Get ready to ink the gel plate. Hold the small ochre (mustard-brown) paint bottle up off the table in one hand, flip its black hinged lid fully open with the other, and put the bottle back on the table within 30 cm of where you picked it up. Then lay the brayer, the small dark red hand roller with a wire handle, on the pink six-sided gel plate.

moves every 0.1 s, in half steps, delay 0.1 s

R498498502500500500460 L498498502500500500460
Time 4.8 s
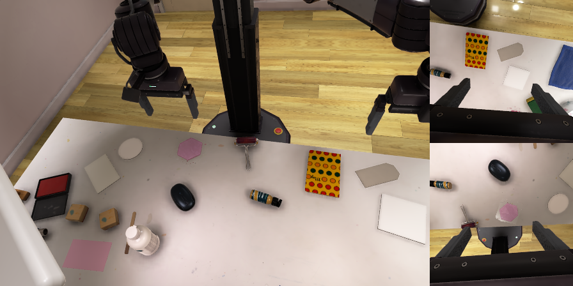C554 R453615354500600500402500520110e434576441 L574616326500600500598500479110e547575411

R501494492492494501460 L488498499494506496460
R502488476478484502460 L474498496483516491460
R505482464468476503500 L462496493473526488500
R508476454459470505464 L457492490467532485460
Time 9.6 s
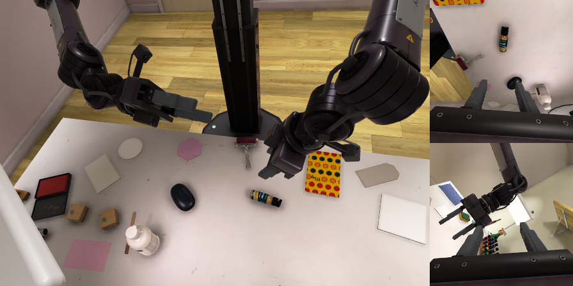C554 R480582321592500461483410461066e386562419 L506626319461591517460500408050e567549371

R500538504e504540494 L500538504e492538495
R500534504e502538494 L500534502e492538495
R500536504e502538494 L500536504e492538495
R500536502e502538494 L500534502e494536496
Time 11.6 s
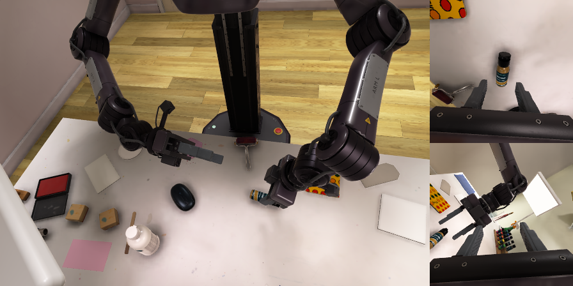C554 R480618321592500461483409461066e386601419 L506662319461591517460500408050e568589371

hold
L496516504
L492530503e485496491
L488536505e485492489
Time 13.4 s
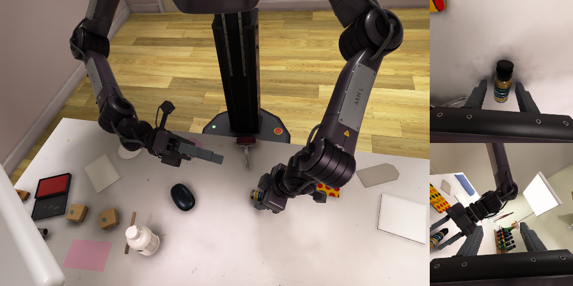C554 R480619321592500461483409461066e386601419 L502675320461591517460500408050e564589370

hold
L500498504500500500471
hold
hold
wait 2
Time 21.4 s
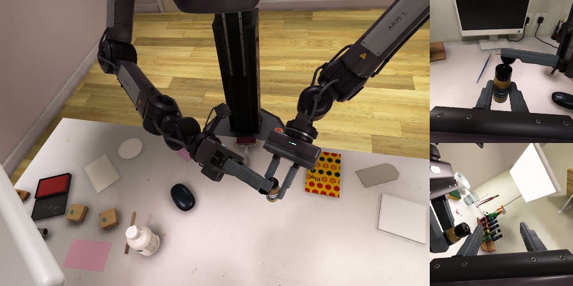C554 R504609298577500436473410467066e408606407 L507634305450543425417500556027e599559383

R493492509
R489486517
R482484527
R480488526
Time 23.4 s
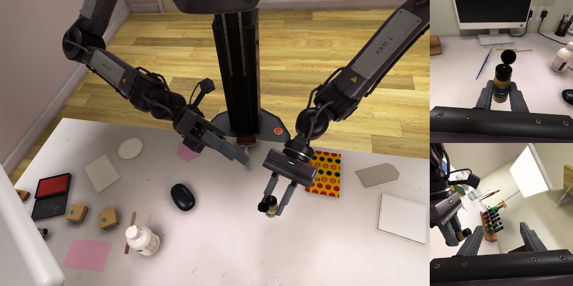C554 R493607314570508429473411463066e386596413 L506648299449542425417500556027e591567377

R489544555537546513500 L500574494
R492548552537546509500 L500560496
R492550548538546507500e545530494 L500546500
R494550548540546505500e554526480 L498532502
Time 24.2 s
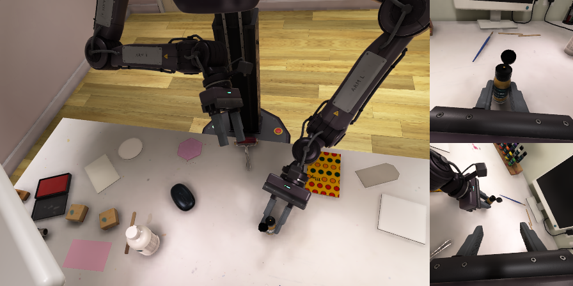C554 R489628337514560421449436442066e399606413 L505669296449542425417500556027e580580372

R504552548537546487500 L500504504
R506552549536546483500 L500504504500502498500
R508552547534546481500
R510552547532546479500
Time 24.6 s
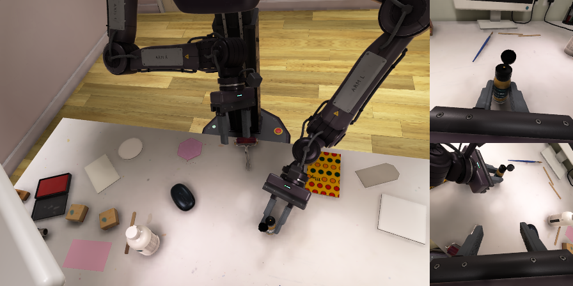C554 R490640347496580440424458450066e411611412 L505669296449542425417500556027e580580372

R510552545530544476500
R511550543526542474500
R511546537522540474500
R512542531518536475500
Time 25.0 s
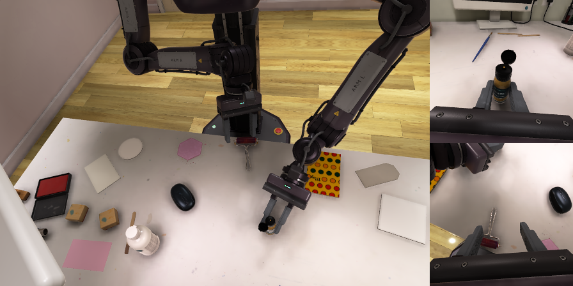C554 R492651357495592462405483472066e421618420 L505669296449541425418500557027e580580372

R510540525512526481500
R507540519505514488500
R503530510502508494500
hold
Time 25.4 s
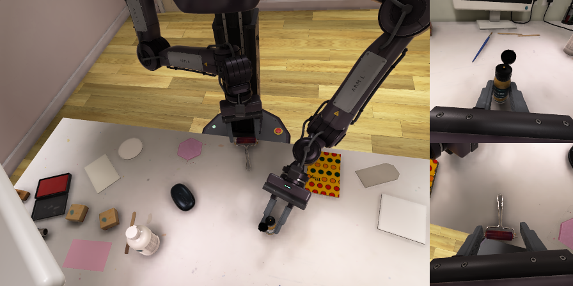C554 R495661362502596472400499491066e427623431 L505669296449541425418500557027e580580372

R500500502
hold
R498498502 L498498502500500500500
hold
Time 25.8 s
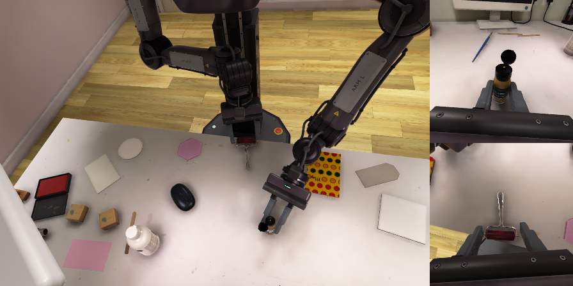C554 R495663363502596472400500493066e428623432 L505669296449542425418500557027e580580372

hold
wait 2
L500498502500500500529
hold
hold
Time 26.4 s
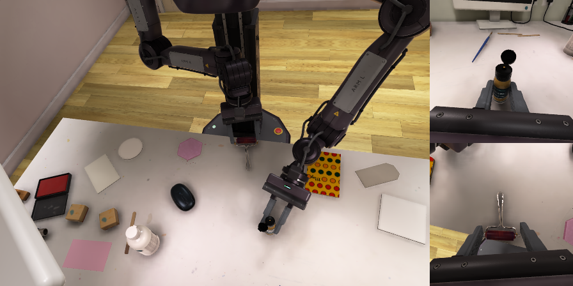C554 R495662362502596472400500493066e428623432 L505669296448541425418500557027e580580372

hold
hold
hold
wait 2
R500514494500504500460 L512494521500500498500
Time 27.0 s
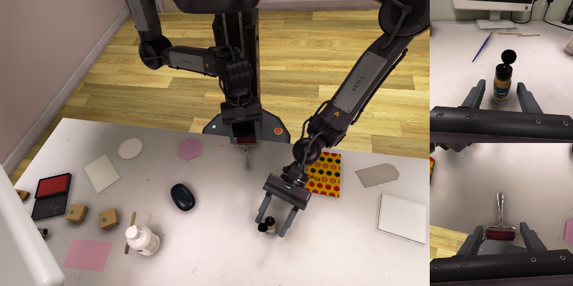C554 R495662362502596472400500493066e428623432 L505669296449542425418500557056e580580372

R503528488500508500500 L525486540e534492521
R503534488500508500500 L534470551e552482532
R501534490500506500500 L534456555e557472537
R501530492 L528446548e553462534
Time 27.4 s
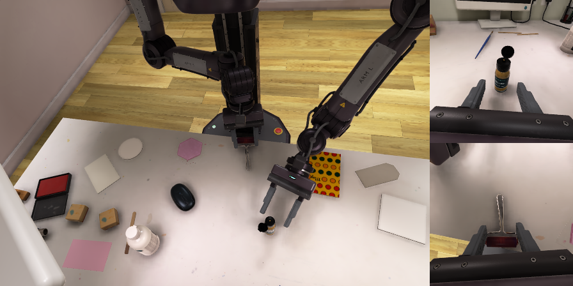C554 R495668360501596473400500497044e432623434 L510666303449542425417501556056e587577377

R499524492 L521444540
R498518494 L516450531
R498512498 L512462525
R498506500 L507478515
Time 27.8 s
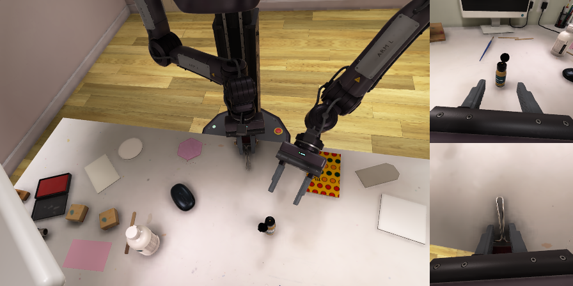C554 R496674358500596473400500499026e436624436 L516655312449542425417501556056e597569384

hold
L498498502
hold
hold
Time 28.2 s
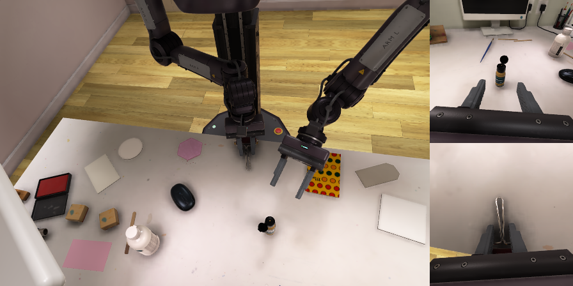C554 R496675358500596473400500499026e436624437 L517652314449542425418501557056e599568386

hold
R498498502500500500474
hold
hold
R500498502
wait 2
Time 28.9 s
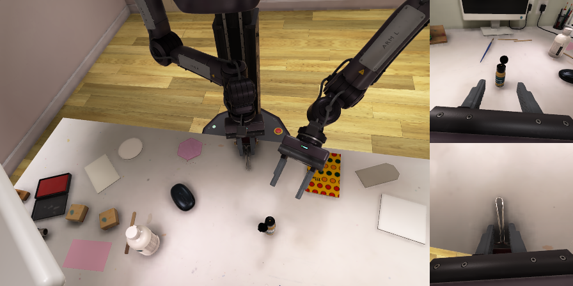C554 R496674358500596473400500499017e436624436 L517652314449542425418500557056e599568386

hold
hold
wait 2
R492478503
R482456505
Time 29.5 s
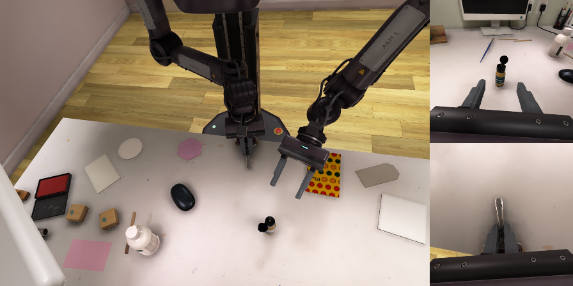C554 R495674358500596473400500499008e436624436 L517652314449542425418500557056e599568386

R455446504500502500500
R429446508
R405454510500502500500
R389466513502504500500
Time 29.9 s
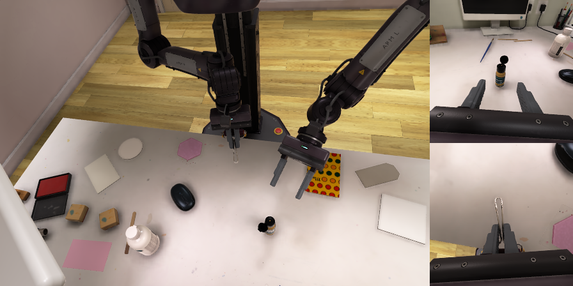C554 R484663359501596473400500499008e426624435 L517652313449542425418500557056e599568386

R384480515
R389492513502504502500
R401506510
R415516509
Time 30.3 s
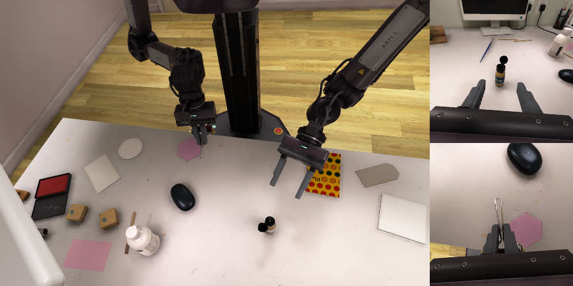C554 R460659361500597474400500502008e415624446 L517652314449542425418501557056e599568386

R439526507502502500500
R461530505
R480522504
hold
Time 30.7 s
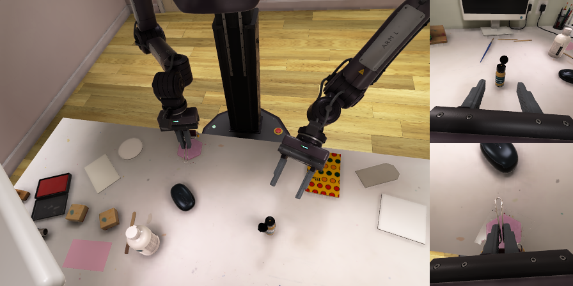C554 R448665362499597475400500503008e419625456 L517652314449542425418500557056e599568386

R498500502
hold
R500500502
R502512496500496500500
R503524492500492498500
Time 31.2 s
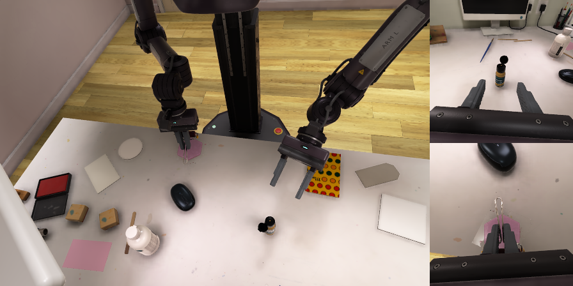C554 R448666362499597475400500503008e419625457 L517652314449542425418501557056e599568386

R502526496498494498500
R502524500
R500518502
R498512502
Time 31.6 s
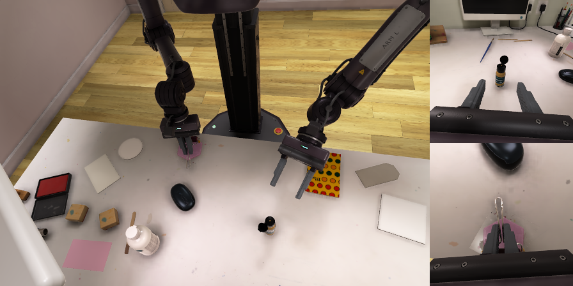C554 R448672361501597474400501499008e427625460 L517652314449542425418500557056e599568386

R498506502
hold
hold
R500500502500500500515
hold
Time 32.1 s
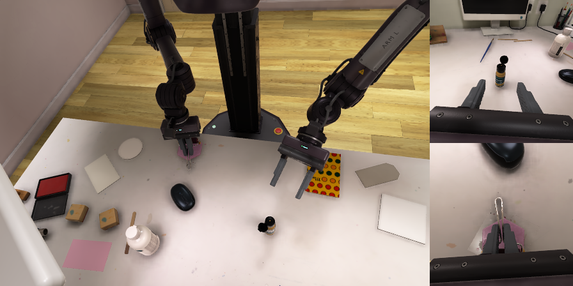C554 R448673361501597474400501499008e428625460 L517652314449542425418500557056e599568386

hold
hold
hold
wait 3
Re490498505
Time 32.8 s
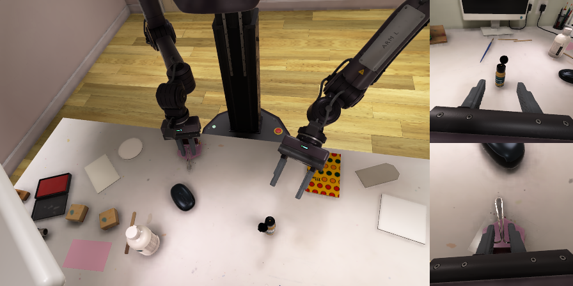C554 R448673361501597474400500499023e428625460 L517652314449542425418500557056e599568386

hold
Re488500505
hold
Re490500503
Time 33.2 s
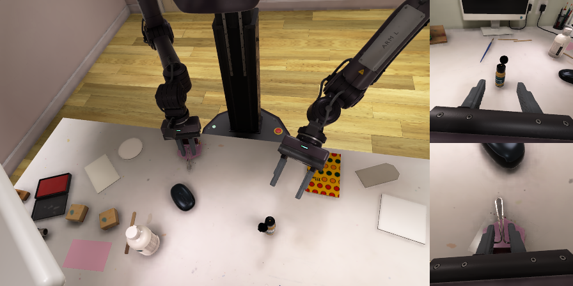C554 R448673361501597474400500499023e425625461 L517652314449542425418500557056e599568386

R500480506
R497456514
R499434516
R499422516e496500496
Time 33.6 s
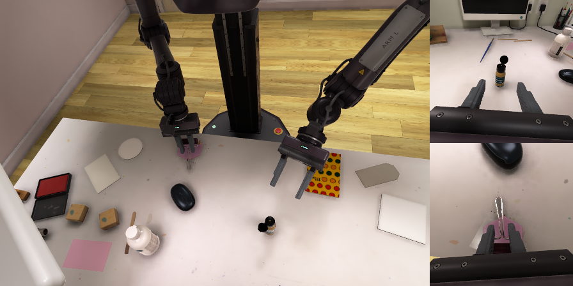C554 R448668362501597474400500499023e422625462 L517652313449542425418500557056e599568386

R499424512e501500492
R499436508
R498460504
hold
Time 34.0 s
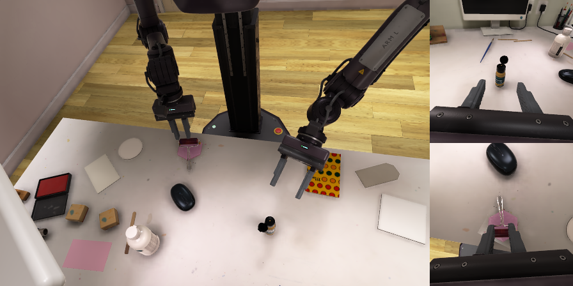C554 R448653364501597474400500499023e421625461 L517652314449542425418501557056e599568386

R498496502
hold
hold
R500500502
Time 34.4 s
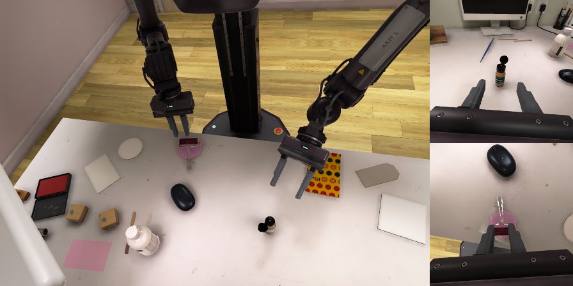C554 R448651364501597474400500499023e421625461 L517652314449542425418500557056e599568386

hold
hold
hold
hold
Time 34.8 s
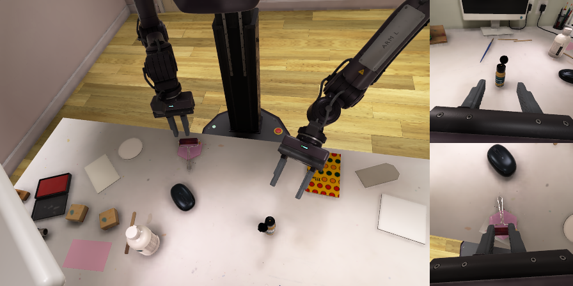C554 R448651364501597474400500499023e421625461 L517652314449542425418500557056e599568386

hold
hold
hold
hold
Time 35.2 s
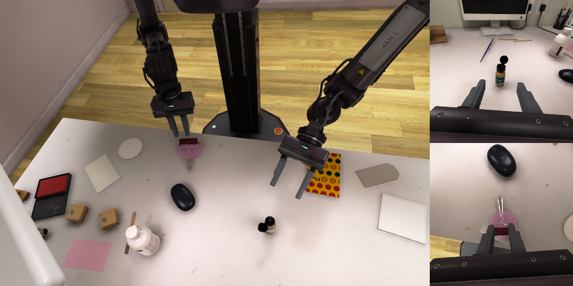C554 R448651364501597474400500499023e421625461 L517652314449542425418500557056e599568386

done
